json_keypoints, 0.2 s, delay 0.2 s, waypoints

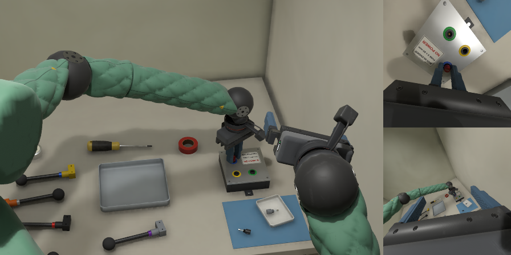R 602 -175 644, 72 62 -31, 58 -79 -22, 110. L 964 225 59, 0 0 -100, -99 15 0, 20. Camera -128 -553 1340, 57 49 -66, 66 -75 1
{"right": {"points": [515.3, -248.7, 681.5, 564.5, -123.6, 658.2, 639.6, -225.9, 630.0]}, "left": {"points": [964.4, 224.3, 179.4, 944.5, 227.8, 59.5, 983.8, 221.7, 59.4]}}

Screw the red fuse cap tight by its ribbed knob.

{"right": {"points": [514.5, -248.6, 681.4, 563.7, -123.4, 658.1, 638.8, -225.8, 630.0]}, "left": {"points": [964.1, 225.9, 179.8, 949.5, 212.4, 59.8, 978.8, 239.4, 59.8]}}
